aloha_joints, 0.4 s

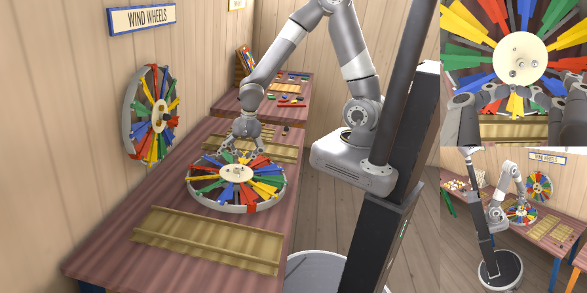R joints 1 22 35 131 -34 35 15, 412 210 914, 4 3 -100, 87 49 5, 9, tips 0 -19 158, 30 100 174, 0 14 160, -30 100 174. Torso joints 769. Base. Camera -291 1059 1520, 63 -63 -46, -70 -71 2
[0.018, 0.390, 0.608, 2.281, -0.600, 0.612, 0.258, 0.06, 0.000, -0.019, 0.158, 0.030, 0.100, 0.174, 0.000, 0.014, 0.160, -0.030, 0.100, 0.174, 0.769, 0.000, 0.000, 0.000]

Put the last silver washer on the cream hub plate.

[-0.165, 0.468, 0.591, 2.263, -0.703, 0.565, 0.323, 0.00, 0.000, -0.016, 0.156, 0.030, 0.100, 0.173, 0.000, 0.010, 0.158, -0.030, 0.100, 0.174, 0.769, 0.000, 0.000, 0.000]
